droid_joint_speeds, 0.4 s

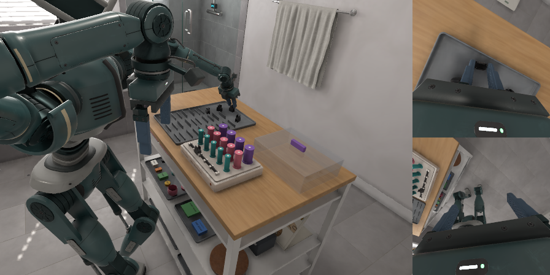R joints 147 52 -115 112 -51 98 -124, 349 -227 379, 0 0 -100, 0 -100 0, 110. L joints 91 77 -117 69 77 -50 57, 453 670 47, 24 36 -90, 82 -57 -1, 28. Torso joints 409. Base. Camera 518 -667 662, -12 84 -53, 98 18 5

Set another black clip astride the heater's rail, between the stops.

[0.00, 0.00, 0.00, 0.00, 0.00, 0.00, 0.00, 0.00, -0.03, -0.01, 0.00, -0.02, 0.02, 0.03, -0.03, 0.75, 0.000, 0.000, 0.000, 0.000]
